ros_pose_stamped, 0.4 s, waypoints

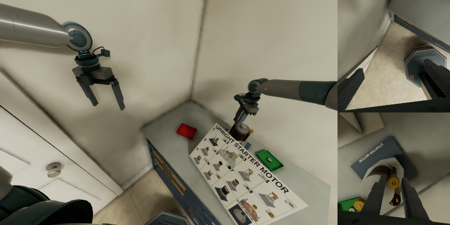R 723 -312 1067, 0 0 -100, 99 15 0, 32. L 469 371 1290, 0 0 -100, 0 -100 0, 128. Base. Camera 138 18 1610, 72 16 -68, 21 -98 0
right_pose: {position: {x: 0.7232, y: -0.3119, z: 1.0670}, orientation: {x: -0.653, y: -0.757, z: -0.002, w: 0.001}}
right_gripper: {position: 0.0321}
left_pose: {position: {x: 0.4691, y: 0.3715, z: 1.2898}, orientation: {x: 1.000, y: 0.000, z: -0.001, w: 0.001}}
left_gripper: {position: 0.1280}
base: {forward: 0.0000, left: 0.0000, turn_left: 0.000}

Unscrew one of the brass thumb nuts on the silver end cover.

right_pose: {position: {x: 0.7236, y: -0.3119, z: 1.0676}, orientation: {x: -0.865, y: -0.502, z: -0.002, w: 0.001}}
right_gripper: {position: 0.0001}
left_pose: {position: {x: 0.4690, y: 0.3715, z: 1.2896}, orientation: {x: 1.000, y: 0.000, z: 0.000, w: 0.001}}
